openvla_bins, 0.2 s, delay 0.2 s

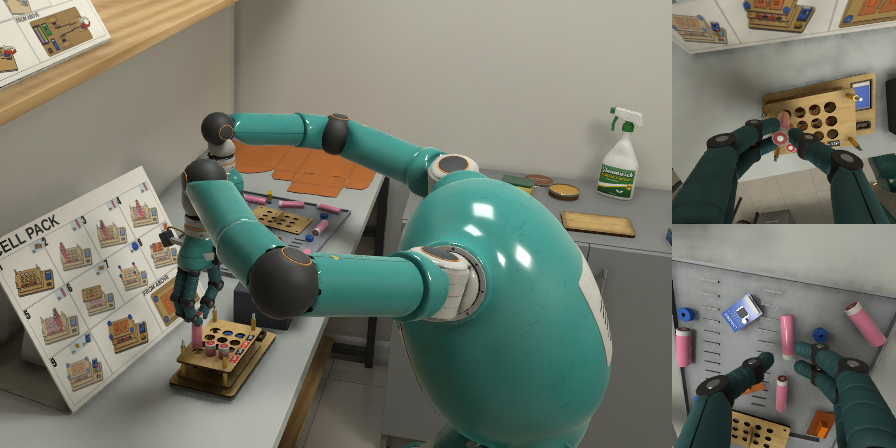R -243 13 1859, 3 92 40, -99 -2 11, 21, tips 0 -20 146, 12 18 147, -12 18 147. L -232 150 1404, -10 93 35, 52 -25 82, 8, tips 0 12 146, 12 -12 147, -12 -14 146. Base. Camera 858, 6 -91 -41

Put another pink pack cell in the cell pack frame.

127 139 133 128 128 128 39 128 128 128 128 128 128 128 128 128 128 132 130 128 129 127 0 128 128 128 128 128 128 128 128 128 128 128 128
